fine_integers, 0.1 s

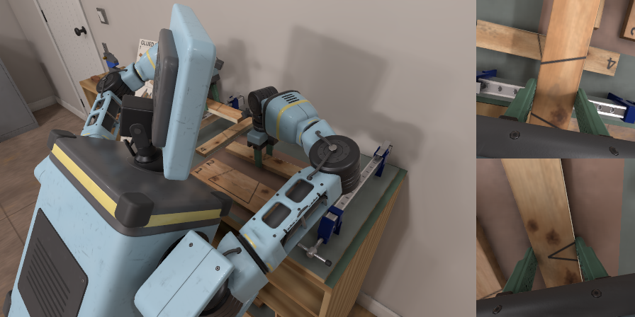R 525 -16 37, 0 0 -100, 100 8 0, 50. L 555 254 141, 0 -26 -97, -100 -2 0, 50. Base. Camera -39 -480 612, 55 57 -61, 68 -73 -6
52527,-1588,3745,-21268,-23054,26,5021,55516,25405,14064,20985,-20609,2743,5022,0,0,0

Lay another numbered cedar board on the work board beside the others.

52631,-3740,7145,-23010,-21313,20,4025,55162,24254,13963,20986,-20611,2751,4047,3,-2,-1
